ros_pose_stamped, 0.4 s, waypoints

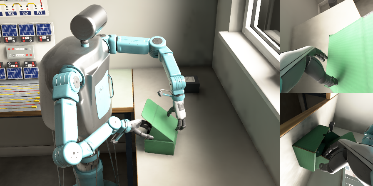R 397 -85 912, 87 1 -49, 3 100 8, 26, tips 15 26 124, 21 67 125, 4 67 125. L 486 43 913, -34 33 -88, -63 61 47, 75, tips 15 -2 125, 21 -91 125, 4 -92 126. Base. Camera 659 -1433 1898, -20 85 -48, 98 22 -2
right_pose: {position: {x: 0.3974, y: -0.0852, z: 0.9118}, orientation: {x: 0.031, y: 0.862, z: 0.026, w: 0.505}}
right_gripper: {position: 0.0263}
right_thumb: {thumb_x: 0.0153, thumb_y: 0.0258, thumb_z: 0.1239}
right_index: {index_x: 0.0207, index_y: 0.0675, index_z: 0.1251}
right_middle: {middle_x: 0.0041, middle_y: 0.0669, middle_z: 0.1253}
left_pose: {position: {x: 0.4857, y: 0.0433, z: 0.9128}, orientation: {x: 0.379, y: -0.893, z: -0.225, w: 0.096}}
left_gripper: {position: 0.0748}
left_thumb: {thumb_x: 0.0149, thumb_y: -0.0017, thumb_z: 0.1246}
left_index: {index_x: 0.0211, index_y: -0.0909, index_z: 0.1254}
left_middle: {middle_x: 0.0040, middle_y: -0.0919, middle_z: 0.1256}
base: {forward: 0.0000, left: 0.0000, turn_left: 0.000}

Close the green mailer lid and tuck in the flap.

right_pose: {position: {x: 0.3692, y: -0.0967, z: 0.9268}, orientation: {x: 0.030, y: 0.862, z: 0.026, w: 0.505}}
right_gripper: {position: 0.0318}
right_thumb: {thumb_x: 0.0153, thumb_y: 0.0214, thumb_z: 0.1239}
right_index: {index_x: 0.0207, index_y: 0.0720, index_z: 0.1251}
right_middle: {middle_x: 0.0041, middle_y: 0.0719, middle_z: 0.1253}
left_pose: {position: {x: 0.4841, y: 0.0433, z: 0.9090}, orientation: {x: 0.378, y: -0.893, z: -0.222, w: 0.095}}
left_gripper: {position: 0.0774}
left_thumb: {thumb_x: 0.0158, thumb_y: -0.0033, thumb_z: 0.1242}
left_index: {index_x: 0.0220, index_y: -0.0978, index_z: 0.1245}
left_middle: {middle_x: 0.0040, middle_y: -0.0921, middle_z: 0.1256}
base: {forward: 0.0001, left: 0.0000, turn_left: 0.000}
